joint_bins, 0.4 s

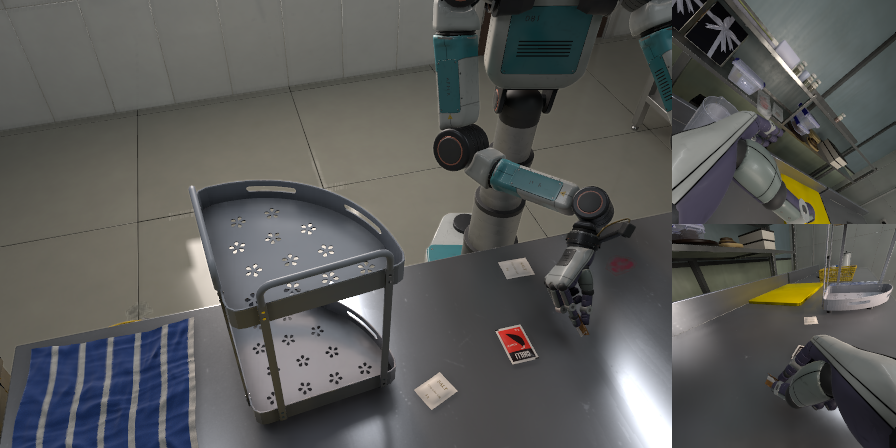R joints 25 -1 -50 82 -34 -79 130, 573 37 51, 62 31 -72, 44 -90 0, 0, tips 18 45 123, 16 61 122, 6 35 82, -8 28 69, -16 30 59. L joints 41 19 5 119 45 -75 85, 580 169 518, 45 -89 -8, -89 -45 6, 93, tips 15 10 122, 21 -103 119, 4 -105 123, -13 -106 119, -28 -101 98. Torso joints 524. Camera 1268 -379 1003, -70 -5 -71, -5 100 -3

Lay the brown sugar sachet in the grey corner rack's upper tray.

131 130 127 136 132 121 124 0 128 128 128 128 128 128 128 128 126 128 128 126 127 129 126 128 128 128 128 128 128 128 255 128 128 128 128 128 128 128 128 128 128 128 128 128 128 128 128
